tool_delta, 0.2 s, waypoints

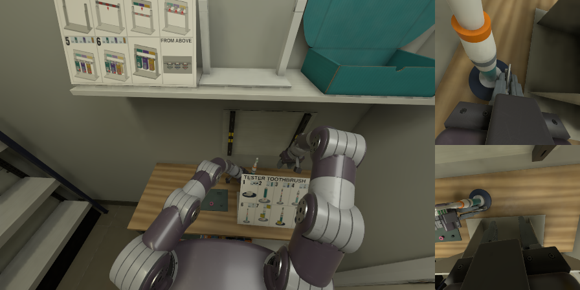R 364 638 487, -1 98 20, 100 0 4, 46. L 216 827 504, 71 70 0, 0 -1 -100, 12. Base. Camera 1739, 0 70 71, 100 0 0

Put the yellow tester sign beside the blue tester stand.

R500500500 L500500500500500500501 B500500500
